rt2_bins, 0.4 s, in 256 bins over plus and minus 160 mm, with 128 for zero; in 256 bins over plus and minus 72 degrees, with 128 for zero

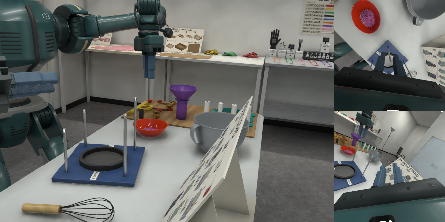R 568 -218 307, 24 97 -1, 69 -16 71, 20. L 446 210 254, 8 -5 -100, 93 -37 9, 21. Base. Camera 1096 -540 439, -58 76 -29, 79 62 4

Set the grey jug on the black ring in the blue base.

0 128 128 128 128 128 128 209 166 208 122 127 125 142 205 128 128 128
